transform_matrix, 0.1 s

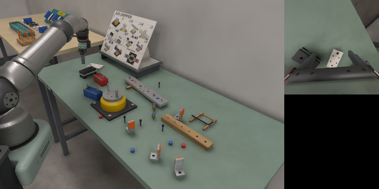R 790 -64 890, 19 11 -98, 97 11 20, 110. Base. Camera -528 -466 1433, 85 2 -53, 2 -100 0
matrix: -0.129 0.974 0.188 0.790 0.988 0.109 0.111 -0.064 0.088 0.200 -0.976 0.890; gripper: 0.110
base: 0.000 0.000 0.000

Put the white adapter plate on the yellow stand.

matrix: -0.421 0.871 0.252 0.797 0.903 0.428 0.031 -0.079 -0.081 0.241 -0.967 0.900
